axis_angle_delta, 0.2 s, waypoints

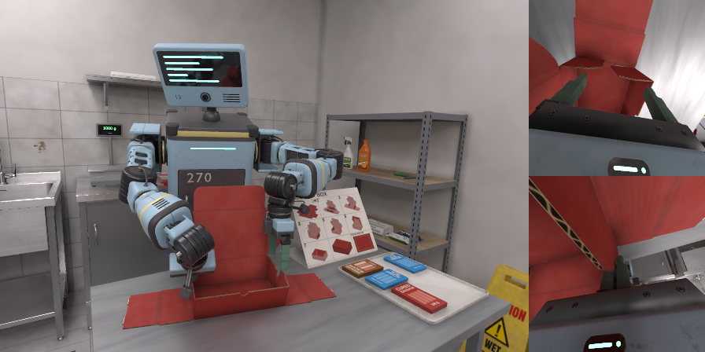R 474 -104 62, -69 0 -73, -1 -100 0, 2. L 529 131 119, 2 -1 -100, 100 -3 2, 100. Base. Camera 1286 -147 480, -94 29 -16, 29 96 3

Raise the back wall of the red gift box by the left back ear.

right position: -0.2 0.0 -0.5; rotation: -0.21 -0.60 -0.77 0.2; gripper: 0.0
left position: 0.0 0.1 -0.2; rotation: 0.06 0.01 1.00 1.2
base: 0.0 0.0 0.0
